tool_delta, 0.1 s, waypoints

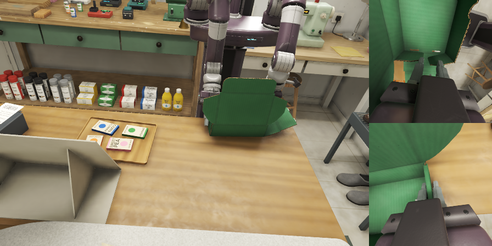R 143 624 792, -1 72 -69, -100 -6 -4, 16. L 359 581 836, 0 99 11, 2 -11 99, 34. Base. Camera 1473, 4 62 78, 100 -7 0

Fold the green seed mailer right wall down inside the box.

R492499511498503500497 L500500505500500500501 B500500500
